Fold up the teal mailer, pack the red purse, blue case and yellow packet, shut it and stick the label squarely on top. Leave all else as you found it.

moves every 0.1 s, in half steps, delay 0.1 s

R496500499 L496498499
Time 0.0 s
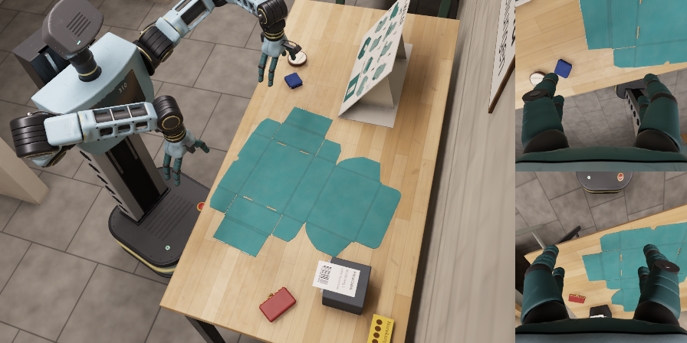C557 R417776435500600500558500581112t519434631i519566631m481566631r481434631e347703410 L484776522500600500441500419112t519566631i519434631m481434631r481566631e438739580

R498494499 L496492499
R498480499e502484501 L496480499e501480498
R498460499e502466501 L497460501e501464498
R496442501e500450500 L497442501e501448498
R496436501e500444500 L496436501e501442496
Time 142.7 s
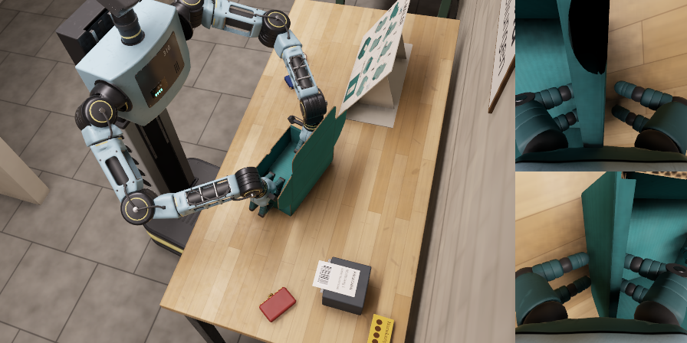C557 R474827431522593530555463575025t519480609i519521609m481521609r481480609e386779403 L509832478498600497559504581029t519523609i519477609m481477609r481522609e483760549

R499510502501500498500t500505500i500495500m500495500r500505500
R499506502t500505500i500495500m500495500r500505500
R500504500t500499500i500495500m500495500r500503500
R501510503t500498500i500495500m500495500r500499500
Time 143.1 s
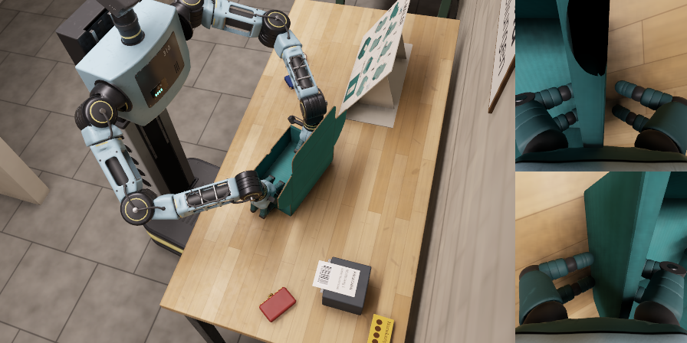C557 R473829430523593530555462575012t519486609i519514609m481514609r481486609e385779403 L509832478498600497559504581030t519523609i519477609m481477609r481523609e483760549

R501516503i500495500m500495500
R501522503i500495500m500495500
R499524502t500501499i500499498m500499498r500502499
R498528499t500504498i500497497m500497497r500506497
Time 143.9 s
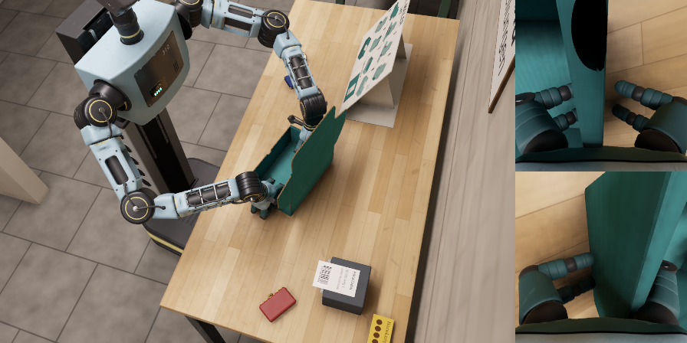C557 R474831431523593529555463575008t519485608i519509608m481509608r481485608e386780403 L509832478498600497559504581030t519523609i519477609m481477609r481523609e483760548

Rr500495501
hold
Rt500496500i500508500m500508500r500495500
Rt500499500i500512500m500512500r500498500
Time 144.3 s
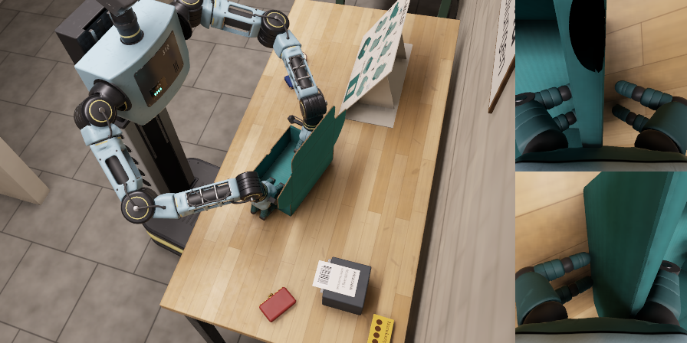C557 R474831431523593529554463575017t519480609i519513609m481513609r481480609e386780404 L508832478498600497559504581030t519523609i519477609m481477609r481523609e483760549

Ri500512500m500512500
Ri500510499m500510499
Rr500500501
hold
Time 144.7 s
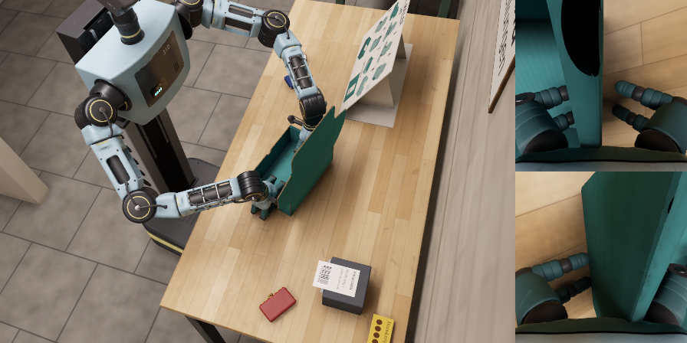C557 R474832431522593528555464576028t519480608i519524609m481524609r481479608e387780404 L509832478498600497559503581030t519523609i519477609m481477609r481523609e483760549

Ri500499499m500498499r500501500
Rt500502499i500494498m500494498r500504498
Rt500504498i500491497m500491497r500507497
R495518496r500506497
Rt500502499i500497499m500497499r500504498
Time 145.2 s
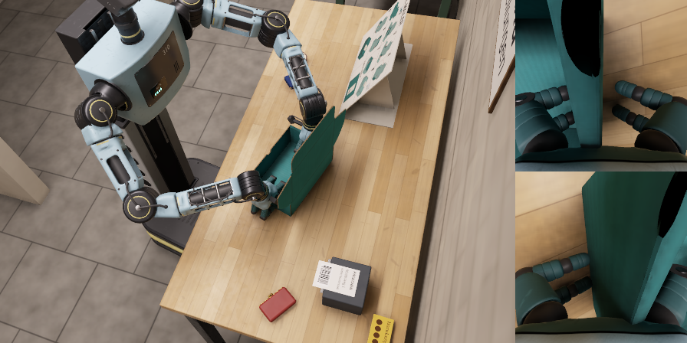C557 R474833431521594528555465576021t519481607i519518606m481518606r481482607e387780404 L509833478498600497559503581030t519523609i519477609m481477609r481523609e483760549

R495510496t500501500i500501500m500501500r500501499
R497496497t500499500i500504501m500503501r500499500
R497476497t500498500i500504501m500504501r500498500 L499500502t500501500i500498500m500499500r500502500
R497452497504500499500t500497500i500505501m500506501r500497500 L499488502
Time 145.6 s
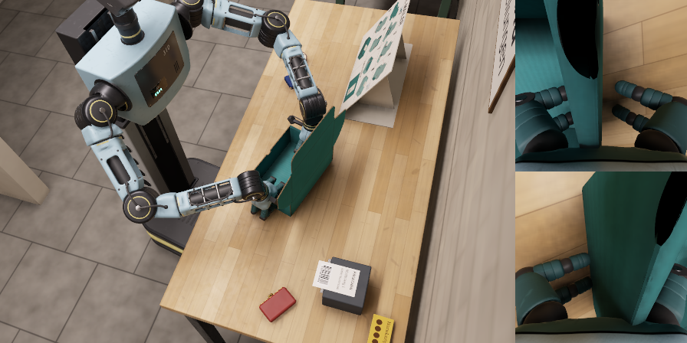C557 R474832431521594528555465576023t519480607i519519606m481518606r481480607e387780404 L509833478498600497559503581030t519523609i519477609m481477609r481523609e483760549

R495418496497500503500t500499500i500503501m500503501r500499500 L499464502t500504502i500495502m500496502r500505502
R494390498488500511500t500496502i500505503m500505503r500495502 L499436504502500501500
R494370498478500516500t500491507i500511509m500511509r500490508 L499408504503500499500t500509507i500490508m500490508r500510508
R493360495471500522500t500482518i500518521m500518521r500483520 L498392506t500510508i500490508m500490508r500510508
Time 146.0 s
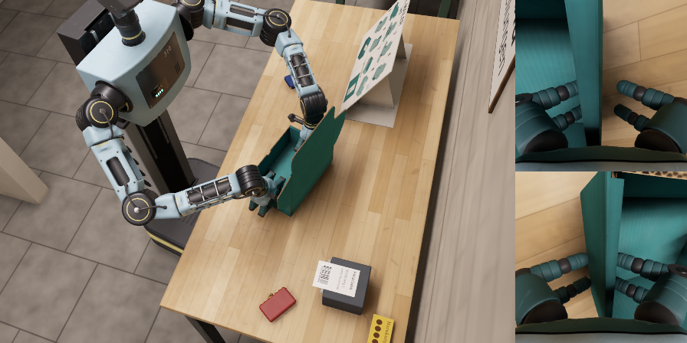C557 R474820430518595525556469577029t519477608i519523608m481522608r481477608e389775401 L509827478498600497559503581037t519527611i519473611m481474611r481527611e484757551

R494382494472500520500t500482519 L501382504503500499500t500510509i500488511m500488511r500512511
R495422496m500511513r500486514 L501380504503500499500t500510513i500489514m500488514r500511514e512446502
R496464499i500507506m500507506 L499400502
L497436503503500499500t500505507
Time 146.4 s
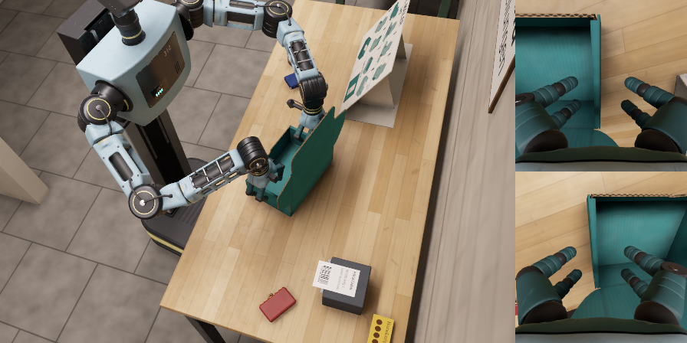C557 R473802429509599512558485580066t519458628i519540628m481540628r481459628e397768401 L509806479500600499559501581067t519542627i519458627m481458627r481542627e486749553

L497470501
hold
hold
hold
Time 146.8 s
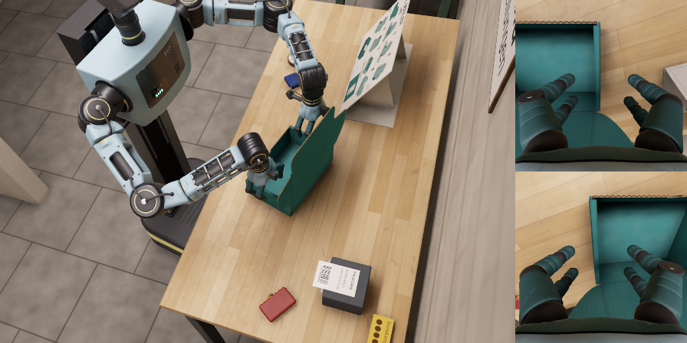C557 R473802429509599512558486580070t519457629i519543629m481543630r481457629e397768401 L509802479500600499559501581070t519544629i519457629m481457629r481543629e486747553

hold
Lt500503501i500496501m500497501r500504501
Lt500510502i500489502m500489502r500511502
Lt500516503i500482502m500482502r500518502
Lt500516502i500481501m500481501r500519501
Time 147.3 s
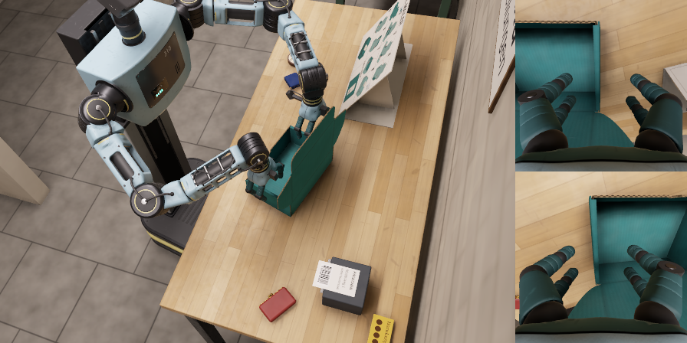C557 R473802429509599512558486580070t519457629i519543630m481543630r481457629e397768401 L509802479500600499559501581096t519556632i519444631m481444632r481556632e486747553

Lt500513500i500486500
hold
hold
Lr500501500
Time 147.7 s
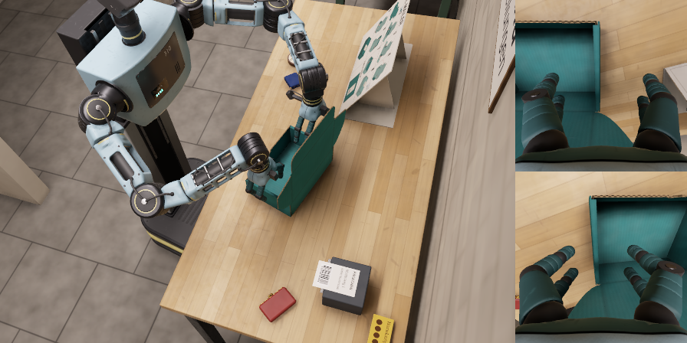C557 R473802429509599512558486580070t519457629i519543630m481543630r481457629e397768401 L509802479500600499559501581112t519566631i519434631m481434631r481566631e486747553

Rt500499501
Rt500496502i500503501m500504501r500497501
Rt500489502i500511502m500511502r500489502
Rt500484502i500518502m500518502r500482502
Rt500481501i500519501m500519501r500481501
Rt500487500i500514500
hold
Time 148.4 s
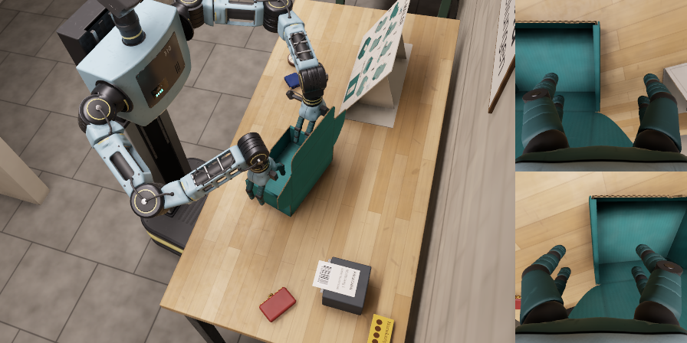C557 R473802429509599512558486580111t519436632i519563632m481563632r481437631e397768401 L509802479500600499559501581112t519566631i519434631m481434631r481566631e486747553

Rr500497500
hold
R494500494500498500500t500501500i500499500m500499500r500501500 L495494507
R479502463497484501500t500506502i500490503m500491503r500510503 L486476529
R460508427496470501500t500504500i500495500m500496500r500505500 L476454557
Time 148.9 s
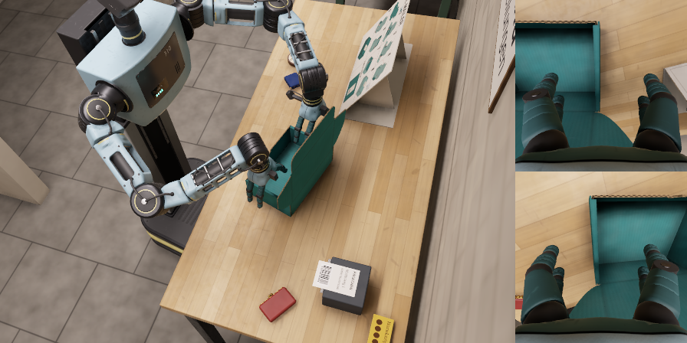C557 R472802429508599512558486580112t519435631i519565631m481565632r481435631e396768400 L509802479500600499559501581112t519566631i519434631m481434631r481566631e486747554

R446510399494458500500t500503499m500497499 L466438579
R438512385494454500500t500507502i500488503m500488503r500512503 L460430590
R440512380494452500500t500502499i500499499m500499499r500502499 L459426594
R441514378493450502500t500507501i500489502m500489502r500511502 L463430589
